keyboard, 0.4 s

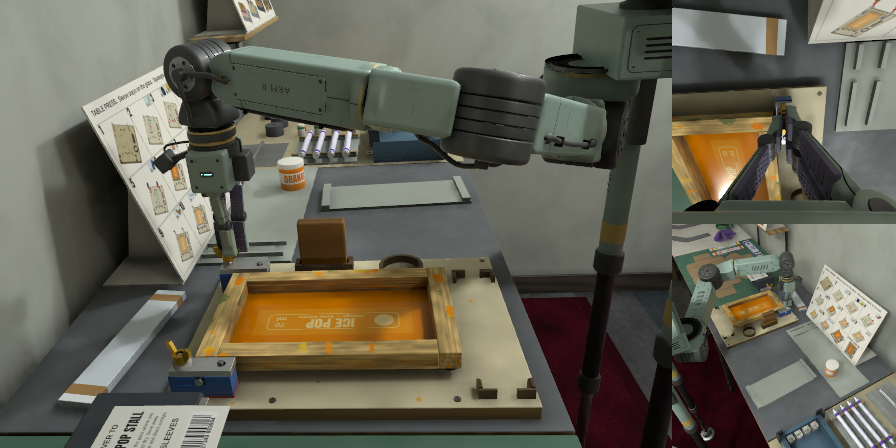R -177 360 736, 0 100 0, 13 0 99, 3. Base. Camera 454, -3 42 91, 100 7 0

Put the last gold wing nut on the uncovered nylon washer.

> a4 s4 e51 x3
